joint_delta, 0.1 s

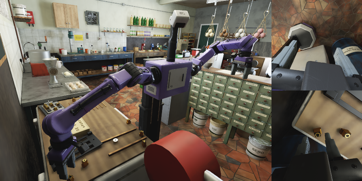R joints 120 47 -61 53 61 -80 73, 287 -788 82, 0 0 -100, -72 69 0, 40. L joints 170 56 36 111 -10 -118 138, 399 290 338, 1 0 -100, 87 -50 1, 94. Torso joints 754. Base. Camera 751 -826 562, -75 56 -36, 58 81 3

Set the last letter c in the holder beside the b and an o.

R501500499501500500499500 L501501500501500499501500 B500500500
